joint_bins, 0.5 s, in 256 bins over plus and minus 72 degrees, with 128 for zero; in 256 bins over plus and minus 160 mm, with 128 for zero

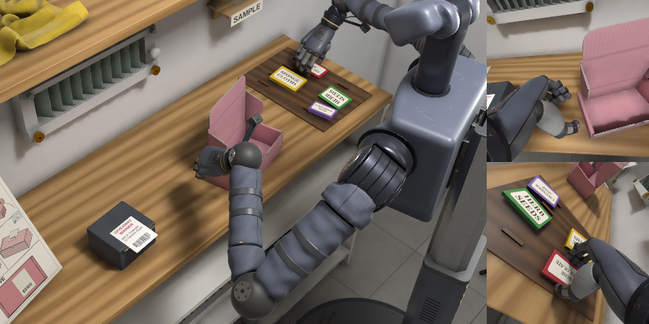R joints 32 59 -27 59 101 -82 -103, 504 -498 885, 15 -3 -99, 15 99 -1, 51, tips 16 13 124, 21 79 126, 4 78 126, -13 77 122, -28 75 109. L joints 26 45 -40 129 32 -73 75, 469 112 976, 3 -47 -88, -99 -12 3, 47, tips 15 -16 124, 21 -78 125, 4 -78 125, -13 -78 122, -27 -80 109. Torso joints 758. Base. Camera -165 1223 2268, 33 -63 -70, -87 -50 5

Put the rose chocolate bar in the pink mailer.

121 140 134 162 134 127 154 94 128 129 128 128 128 128 128 128 128 128 127 128 128 128 128 128 128 128 128 128 128 128 125 128 128 128 128 128 128 128 128 128 128 128 128 128 128 128 128 128 128 128
